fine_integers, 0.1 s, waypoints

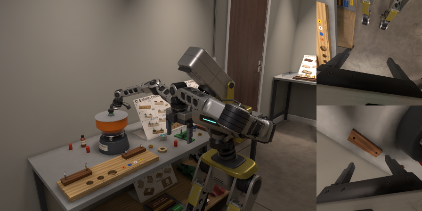R 137 -823 122, 16 -27 -95, 61 79 -12, 89. L 276 -37 302, 0 0 -100, 0 100 0, 110. Base. Camera 997 664 773, -62 -72 -31, -75 66 -3
13695,-82308,12152,9060,27404,-3008,8925,27643,-3741,30198,32,-31406,50,11000,0,0,0

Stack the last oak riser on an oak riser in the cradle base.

13695,-82308,7352,9041,27384,-3084,8925,27642,-3713,30135,31,-31408,42,11000,48,9,4
